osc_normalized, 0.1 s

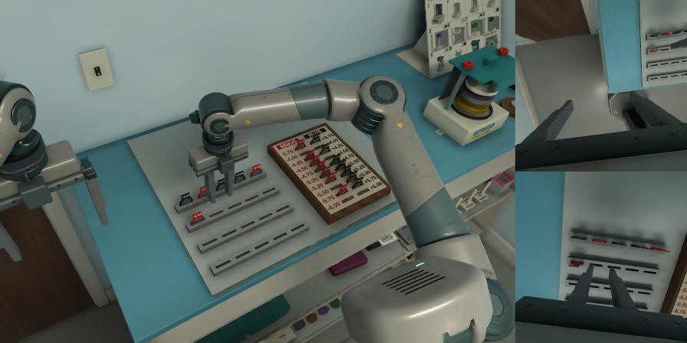R 613 -32 97, 0 -1 -100, -1 -100 1, 36. L 501 320 327, 0 0 -100, 0 -100 0, 128. Base. Camera 21 271 917, 55 -38 -74, -52 -85 5

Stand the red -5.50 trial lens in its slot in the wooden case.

[0.000, 0.079, -0.011, 0.000, 0.000, 0.000, 0.44, 0.000, 0.000, 0.000, 0.000, 0.000, 0.000, -1.00, 0.000, 0.000, 0.000]
